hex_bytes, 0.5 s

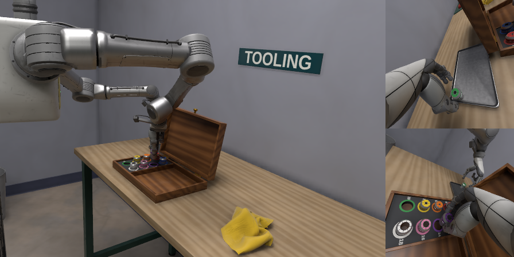R -137 444 1260, 0 100 0, -7 0 100, 24, tips 15 30 134, 26 71 136, 6 70 136, -11 47 60. L -107 463 1585, 0 100 0, -94 0 34, 57, tips 13 -14 134, 26 -88 135, 7 -88 135, -11 -44 71. Base. Camera 534, 2 26 97, 100 -7 0

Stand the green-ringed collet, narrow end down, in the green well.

7FE7F88A48088027F5E918007F580D8008008008038008018008008008047FF800800800800724800800800800800800800800800800800800800800800
